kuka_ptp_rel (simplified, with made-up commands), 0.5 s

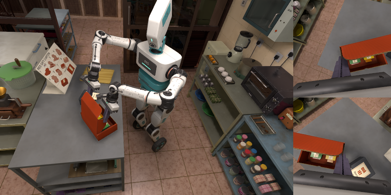R joints 110 23 -112 88 91 -67 58, 586 -98 186, 35 2 -94, 10 -99 1, 2. L joints 102 31 -100 91 82 -76 60, 580 134 186, 35 0 -94, -5 -100 -2, 2. Torso joints 386. Base. Camera 828 751 1073, -49 -50 -71, -78 62 9

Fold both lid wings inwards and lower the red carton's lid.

R: PTP_REL {A1 2.56, A2 2.04, A3 -8.56, A4 21.87, A5 -27.66, A6 5.80, A7 36.26}
R: GRIP(0.0)
L: PTP_REL {A1 -0.44, A2 3.49, A3 -7.30, A4 21.01, A5 -24.64, A6 3.26, A7 30.14}
L: GRIP(0.3)
SET_torso({t1 -1.4})
